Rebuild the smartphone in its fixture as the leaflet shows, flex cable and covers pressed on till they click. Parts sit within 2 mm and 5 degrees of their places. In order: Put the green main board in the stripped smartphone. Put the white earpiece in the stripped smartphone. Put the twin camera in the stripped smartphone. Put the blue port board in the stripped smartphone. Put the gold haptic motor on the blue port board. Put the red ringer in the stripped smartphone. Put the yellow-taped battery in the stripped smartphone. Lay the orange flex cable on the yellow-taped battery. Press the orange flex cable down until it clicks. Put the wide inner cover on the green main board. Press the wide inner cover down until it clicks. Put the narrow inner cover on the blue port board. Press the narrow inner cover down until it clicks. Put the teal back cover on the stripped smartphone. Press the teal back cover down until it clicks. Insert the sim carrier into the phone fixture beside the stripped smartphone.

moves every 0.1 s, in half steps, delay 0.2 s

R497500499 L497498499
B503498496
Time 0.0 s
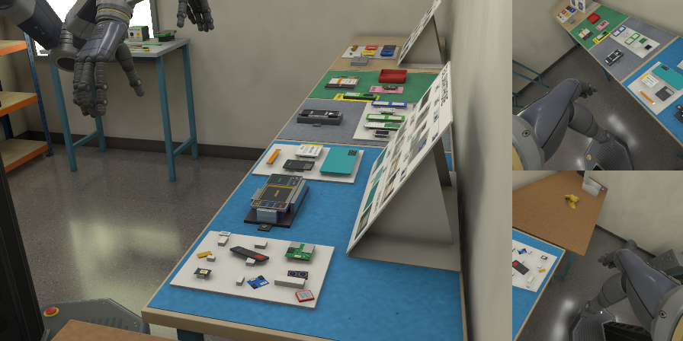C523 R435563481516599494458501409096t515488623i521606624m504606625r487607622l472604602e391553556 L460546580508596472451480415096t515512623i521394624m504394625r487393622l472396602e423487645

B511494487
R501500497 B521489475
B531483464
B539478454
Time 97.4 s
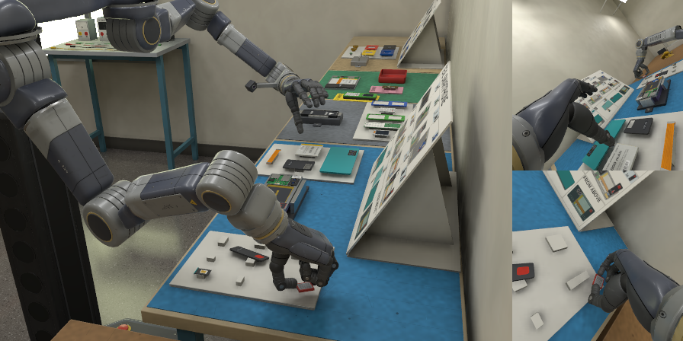C523 R513626421500600500597500523010t518529607i518564608m507544565r491541559l479539554e433607454 L525602563522564426481577561096t515512623i521394624m504394625r487393622l472396602e456544638

hold
hold
R497474499
R497450504500498500500
R495450532504484498500
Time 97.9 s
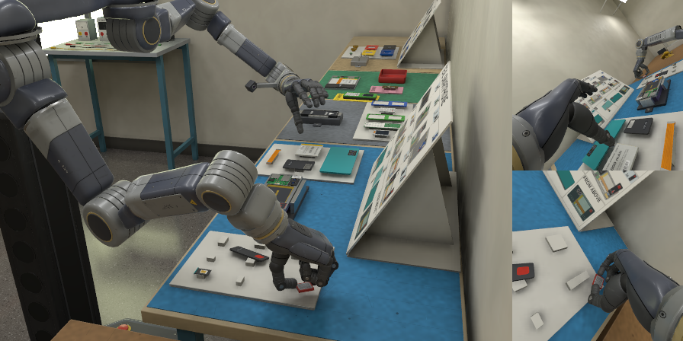C523 R513625421500600500597500523010t518528607i518564608m507544565r491541559l479539554e433607454 L525602563522564426481577561096t515512623i521394624m504394625r487393622l472396602e456544638

R491462564506470499500
R489480585509458500500
R490494599510452501500
R488500604510450501500
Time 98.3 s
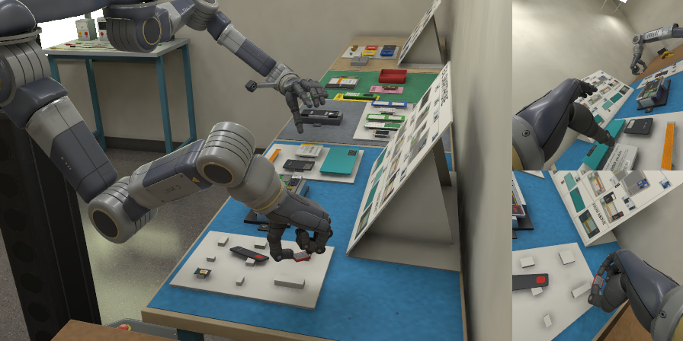C523 R512616431500600503593499538010t518528607i518564608m507544565r491541559l479539554e436605454 L525602563522564426482577561096t515512623i521394624m504394625r487393622l472396602e456544638

R488500604511450503500
R487500602511450503500
R488500604511450503500
R488498604512450505500
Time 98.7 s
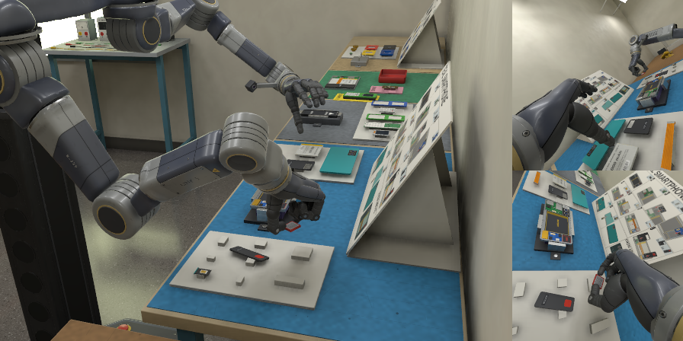C523 R509616454496599509572496569010t518528607i518564608m507544565r491541559l479539554e437606458 L525602563522564426481577561096t515512623i521394624m504394625r487393622l472396602e456544638

R489498601510452506500
R490502592507456505500
R491506575506462506500
R494516544505478504500
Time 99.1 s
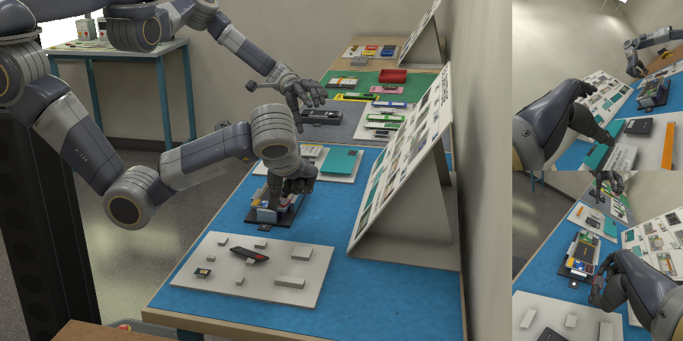C523 R506616477488598513542493591010t518528607i518564608m507544565r491541559l479539554e440604462 L526602563522564426481577561096t515512623i521394624m504394625r487393622l472396602e456544638

R498526517503492501500
R497522504
R497512499
hold
